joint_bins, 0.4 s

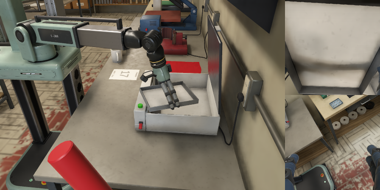R joints -1 113 112 38 -98 43, 578 -7 414, 16 61 -77, 88 -45 -17, 126, tips 0 -75 146, 12 74 147, -12 74 147. L joints 69 93 193 -10 -82 -47, 246 802 186, -9 24 -97, -93 -37 -1, 126, tips 0 87 138, 12 -88 137, -12 -87 138. Torso joints 661. Camera 1054 824 692, -84 -13 -53, -13 99 -3

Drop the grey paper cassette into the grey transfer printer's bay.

128 128 128 128 128 128 255 128 128 128 128 128 128 128 128 128 160 127 132 144 137 57 255 128 128 128 128 128 128 128 128 128 128
